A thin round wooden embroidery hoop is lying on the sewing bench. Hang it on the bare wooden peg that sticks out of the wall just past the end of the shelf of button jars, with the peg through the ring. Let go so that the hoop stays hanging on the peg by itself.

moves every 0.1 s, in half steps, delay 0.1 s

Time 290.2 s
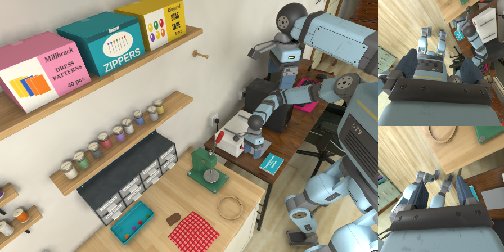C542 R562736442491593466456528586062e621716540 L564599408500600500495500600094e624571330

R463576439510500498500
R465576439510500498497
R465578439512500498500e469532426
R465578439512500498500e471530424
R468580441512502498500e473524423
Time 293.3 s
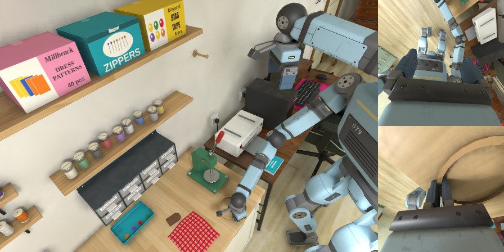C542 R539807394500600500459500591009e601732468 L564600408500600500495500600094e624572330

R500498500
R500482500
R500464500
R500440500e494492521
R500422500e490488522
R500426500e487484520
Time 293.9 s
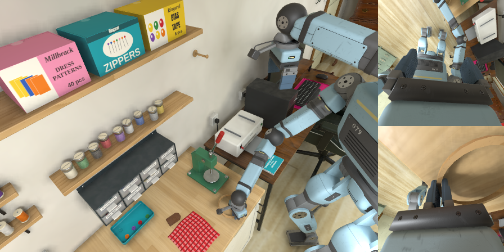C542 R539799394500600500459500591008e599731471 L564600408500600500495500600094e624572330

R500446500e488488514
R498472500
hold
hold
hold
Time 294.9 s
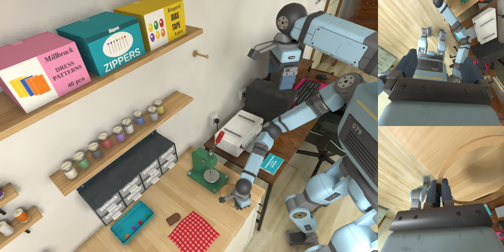C542 R542780399492600500465497593008e598729482 L564600408500600500495500600094e624571330

R532424557500520526500e521500578
R529420560501520528500e521494576
R525420563501520528500e507474578
R521420565501522528500e493454580
R515418566501522528500e485438578
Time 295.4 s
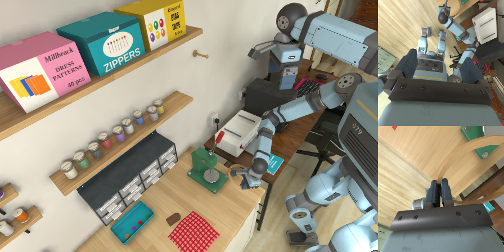C542 R550759415466594504485491598008e603727504 L564600408500600500495500600094e624571330

R511418567501520528500e482426574
R507418568501520528500e487424569
R502418569501520528500e489420565
R498418571501520528500e490414563
R494418572501522528500e498422557
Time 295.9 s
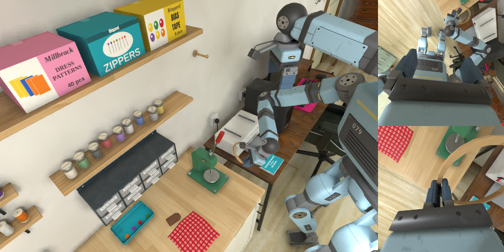C542 R553736434443581512507490599008e599707524 L564600408500600500495500600094e624571330

R490418573501520528500e505426554
R484418574501520528500e511428553
R482418572501520528500e518442548
R480422570500518526500
R476422571500518526500
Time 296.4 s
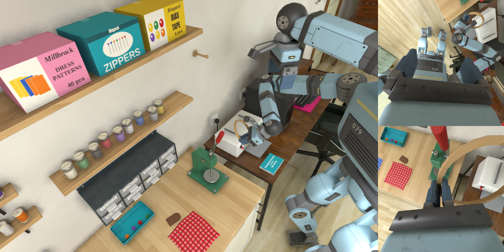C542 R549713454427564525528495596008e602688540 L564599408500600500495500600094e624571330

R470422574501518528500
R470422572498518527500
R467424570498518527500
R465424571500516526500e526446534
R465424569500516524500e522420533
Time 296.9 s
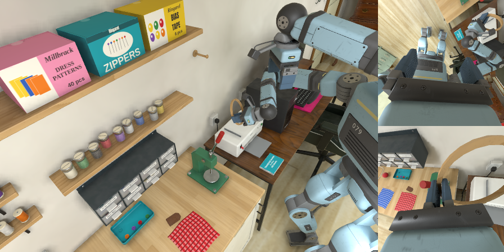C542 R540692474418544537544505590008e610678551 L564599408500600500495500600094e624571330

R463424569500516524500e520416525
R461426568498516525500e522420523
R461426568498516523500e521420515
R461426568500514522500e522422512
R461426568500514522500e522428508
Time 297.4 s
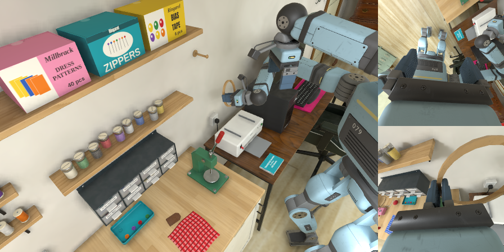C542 R530671493417525550554517582008e616656557 L564599408500600500495500600094e624571330

R461424568497514521500e521432505
R460424566497514521500e518434501
R462424565497514521500e516440497
R462424563497514521500e513446496
R466426561497512521500e511454494
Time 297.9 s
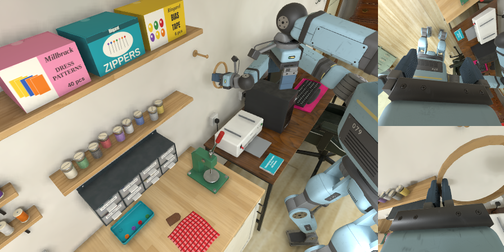C542 R519649512421509560560531574008e622637558 L564599408500600500495500600094e624571330

R471430556499510518500e509458492
R478446540498508514500e505468493
R488466524499506508500e501482494
R494486511e502492498
hold
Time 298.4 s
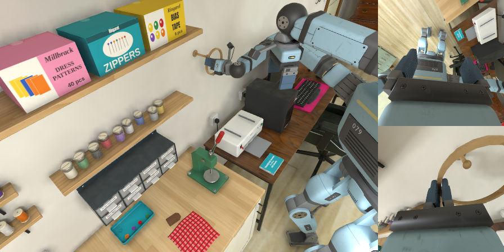C542 R512635524425500566561540568008e624627557 L564600408500600500495500600094e624571330

R500500500500500500500
hold
R500500500
R491500510
R480500524
R466502538e498498498
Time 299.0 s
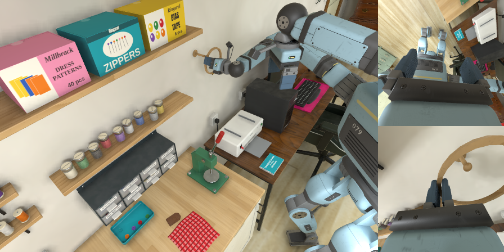C542 R511635525425500566561540568008e624627557 L565599408500600500495500600094e624572330

R457502546498500500500e495498497
R453500547e491498493
R453506545500498500500e488498492
R458520538500498500500e486494488
R467534530e485488486
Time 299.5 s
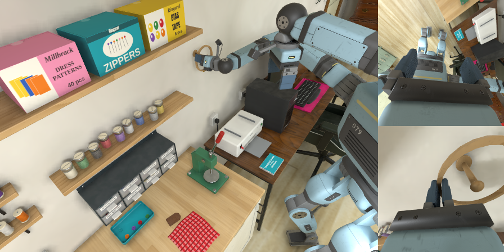C542 R499636538425500566560541568008e621627555 L564599408500600500495500600094e624571330

R481540517e487484486
R493538507e492484487
R500528500e494488491
R502516498e497492494
hold
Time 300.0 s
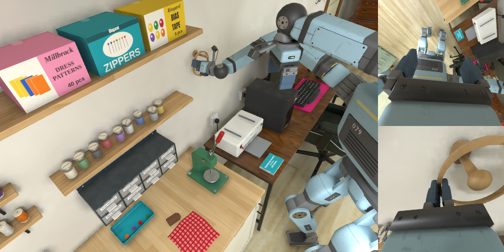C542 R495645541425500566560541569008e618623552 L564599408500600500495500600094e624572330

R500502500
hold
hold
R500500500500500500527
hold
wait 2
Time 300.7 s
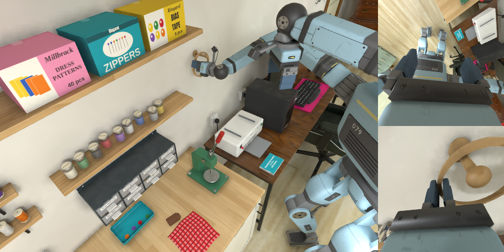C542 R495646541425501566560541568023e618623551 L564599408500600500495500600094e624572330

R502500498
R514500487
R530500473
R549498455
R565498442
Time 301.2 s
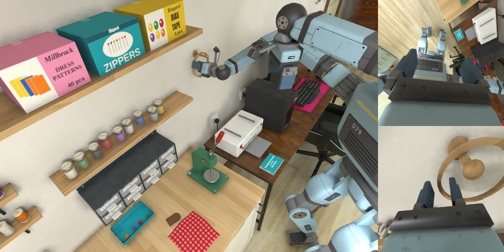C542 R498646538425501566560541569035e620623552 L564600408500600500495500600094e624572330

R574498435e520490509
R576500432e516498509
R567502440e510508509
R553502452e505508505
R535500468
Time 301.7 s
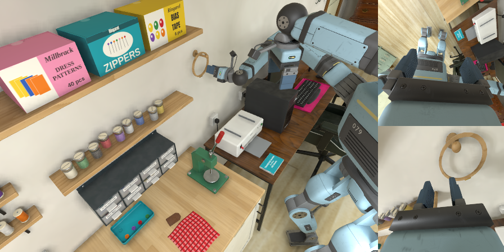C542 R518646521425501566560541569035e625623556 L565599408500600500495500600094e624571330

R519500481
R509500492
hold
hold
hold
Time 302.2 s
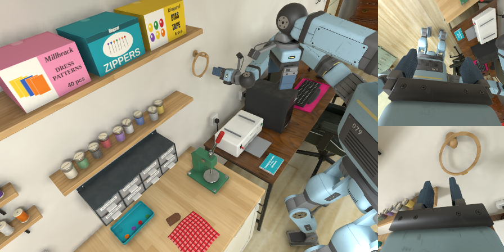C542 R523646516425501566560541569035e625623556 L564599408500600500495500600094e624572330

hold
hold
hold
hold
hold
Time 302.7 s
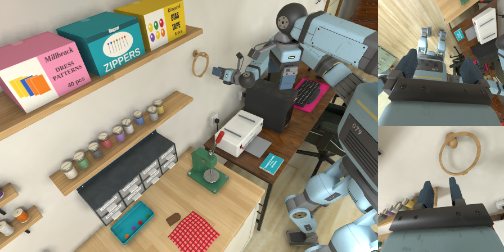C542 R523646516425501566560541568035e625623556 L564599408500600500495500600094e624571330

hold
hold
hold
hold
hold
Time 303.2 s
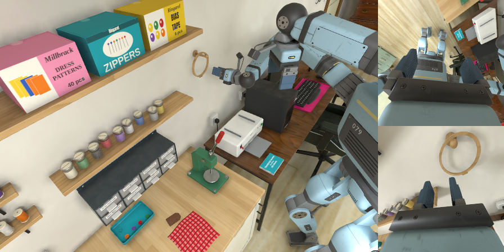C542 R523646516425501566560541568035e625623556 L564599408500600500495500600094e624571330

done
